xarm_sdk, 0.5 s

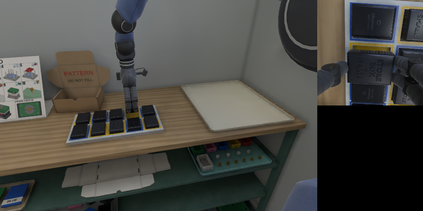R 286 -866 72, 0 0 -100, 4 100 0, 72, tips 0 -47 176, 15 47 178, -15 47 178. Base. Camera 337 -80 498, -20 -85 -49, -97 24 -2
arm.set_servo_cartesian([285.5, -865.7, 72.2, -179.9, -0.1, 177.5])
arm.set_gripper_position(400)
arm.move_thumb(0.0, -47.2, 176.2)
arm.move_index(15.2, 47.0, 178.1)
arm.move_middle(-15.2, 46.9, 178.1)
base.move(0.0, 0.0, 0.0)

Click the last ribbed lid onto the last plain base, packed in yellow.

arm.set_servo_cartesian([285.7, -866.1, 39.2, -179.9, 0.0, 177.5])
arm.set_gripper_position(317)
arm.move_thumb(0.0, -20.0, 170.5)
arm.move_index(15.2, 25.2, 174.9)
arm.move_middle(-15.2, 25.2, 174.9)
